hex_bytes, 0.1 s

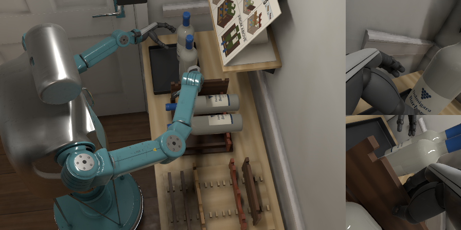R 106 1515 932, 34 94 4, -12 0 99, 7, tips 14 36 124, 23 58 125, 6 57 125. L -17 1549 1190, 88 41 -25, -28 0 -96, 87, tips 15 4 124, 21 -98 126, 4 -98 125. Base. Camera 1671, 0 89 46, 100 0 0

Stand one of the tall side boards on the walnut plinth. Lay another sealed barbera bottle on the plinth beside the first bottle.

7FC8037F5800800800EB97F37F180080081B80080181B800800800800800800800162800800800800800800800800800800800800
